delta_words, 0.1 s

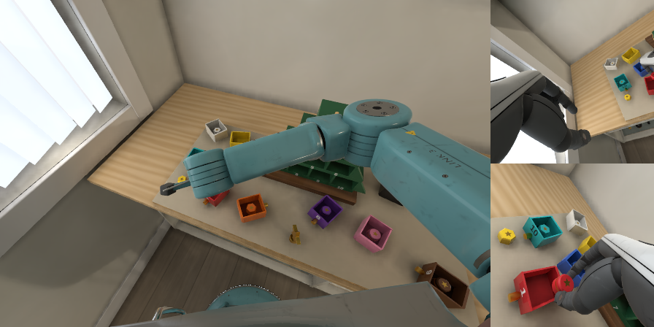R -73 457 277, 1 100 0, -1 0 100, 13, tips 16 26 124, 15 65 126, 6 44 64. L -317 140 137, 0 100 0, -6 0 -100, 18, tips 15 -24 124, 15 -70 126, 6 -43 74. Base. Camera 1313, 0 81 59, 100 0 0

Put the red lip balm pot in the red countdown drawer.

R left 18 down 15 near 2 tipaway 0 close 13t500502500i500498500m500499504 L right 1 open 1t499499500i500500500m499500500 B500500500
